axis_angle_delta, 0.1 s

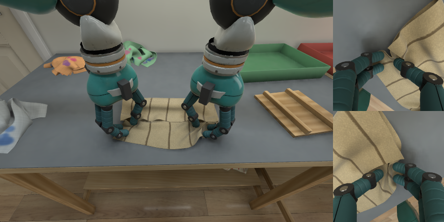R 389 -85 16, 0 0 -100, -61 -79 0, 15, tips 0 -17 144, 12 15 145, -12 15 145. L 393 91 16, 0 0 -100, 73 -68 0, 15, tips 0 17 145, 12 -15 146, -12 -15 146. Base. Head 0 45. Camera 189 0 265, 71 0 -71, 0 -100 0

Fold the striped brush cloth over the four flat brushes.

right position: -0.1 -0.1 -0.3; rotation: -0.58 0.81 -0.11 0.2; gripper: 2.9; thumb: 0.0 -0.6 0.2; index: 0.0 0.8 0.3; middle: 0.0 0.8 0.3
left position: -0.1 0.1 -0.3; rotation: 0.57 0.81 0.13 0.2; gripper: 3.0; thumb: 0.0 0.7 0.2; index: 0.0 -0.7 0.2; middle: 0.0 -0.9 0.2
base: 0.0 0.0 0.0
head: -0.2 -0.1
